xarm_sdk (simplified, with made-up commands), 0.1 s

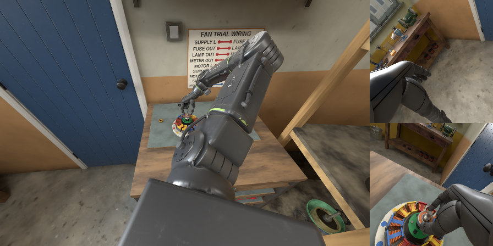R 200 -612 972, -6 25 -97, 97 24 0, 14, tips 13 21 105, 12 58 106, 5 36 62, -9 34 56, -18 33 50. L 504 262 1066, 0 0 -100, -100 0 0, 81, tips 13 10 103, 18 -89 104, 3 -90 105, -11 -90 102, -24 -88 86. Base. Head -75 43. Camera 73 -81 1406, 19 -71 -68, -97 -26 0
right.set_servo_cartesian([199.9, -612.0, 971.7, -179.8, -14.8, 103.6])
right.set_gripper_position(146)
right.move_thumb(12.5, 20.6, 104.8)
right.move_index(12.4, 58.0, 105.5)
right.move_middle(5.5, 36.2, 62.0)
right.move_ring(-8.6, 34.2, 55.5)
right.move_little(-17.7, 33.1, 50.2)
left.set_servo_cartesian([504.3, 262.2, 1066.2, 179.9, 0.0, -90.0])
left.set_gripper_position(850)
left.move_thumb(12.6, 10.3, 103.3)
left.move_index(17.8, -89.0, 104.3)
left.move_middle(3.3, -89.5, 105.3)
left.move_ring(-10.6, -90.1, 102.1)
left.move_little(-23.7, -87.9, 85.8)
base.move(0.0, 0.0, 0.0)
head.move(-75.0, 43.0)

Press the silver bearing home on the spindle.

right.set_servo_cartesian([199.9, -612.2, 971.6, -179.8, -14.8, 103.6])
right.set_gripper_position(84)
right.move_thumb(12.5, 25.7, 103.3)
right.move_index(12.9, 52.3, 104.0)
right.move_middle(5.4, 36.4, 62.5)
right.move_ring(-8.7, 34.2, 55.8)
right.move_little(-17.4, 33.2, 50.5)
left.set_servo_cartesian([504.2, 262.0, 1066.3, 180.0, 0.0, -90.0])
